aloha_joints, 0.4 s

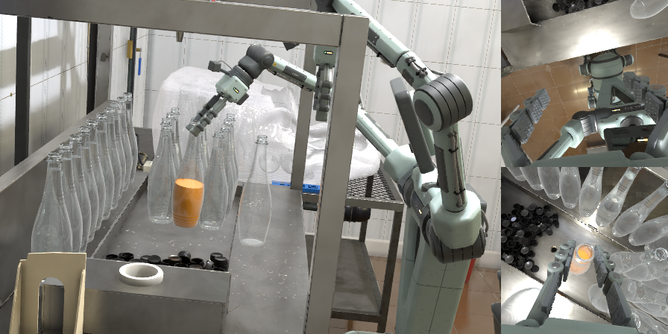R joints 129 45 -100 86 -78 73 -157, 674 -192 1097, 60 22 -77, 34 -94 0, 32. L joints 162 28 -115 79 -31 115 -130, 385 138 1215, 0 0 -100, 0 -100 0, 116. Torso joints 242. Camera 492 1729 1494, 2 -97 -25, -99 -4 9
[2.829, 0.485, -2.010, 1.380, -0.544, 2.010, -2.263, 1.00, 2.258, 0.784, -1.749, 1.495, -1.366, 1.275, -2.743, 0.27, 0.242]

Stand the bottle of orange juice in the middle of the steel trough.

[2.830, 0.487, -2.010, 1.381, -0.542, 2.010, -2.262, 1.00, 2.208, 0.817, -1.778, 1.559, -1.411, 1.194, -2.723, 0.24, 0.242]
